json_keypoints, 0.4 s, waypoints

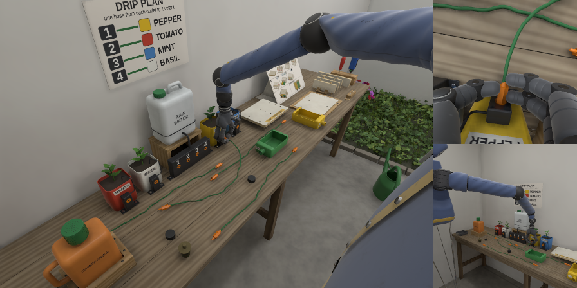R 915 -401 800, -5 -1 -100, -24 97 1, 7, tips 0 -18 158, 15 10 161, -15 12 161. Base. Camera 165 292 1566, 61 -51 -61, -65 -76 -2
{"arm": {"points": [921.1, -399.9, 919.9, 918.7, -413.7, 799.9, 912.3, -387.6, 800.1], "thumb": [0.0, -18.4, 158.0], "index": [15.2, 10.1, 160.8], "middle": [-15.2, 12.0, 161.5]}, "base": [0.0, 0.0, 0.000]}

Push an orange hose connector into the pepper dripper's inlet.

{"arm": {"points": [921.6, -399.1, 920.1, 920.2, -417.3, 800.1, 911.6, -382.1, 800.4], "thumb": [0.0, -19.3, 159.0], "index": [15.2, 18.8, 159.9], "middle": [-15.2, 18.7, 159.8]}}
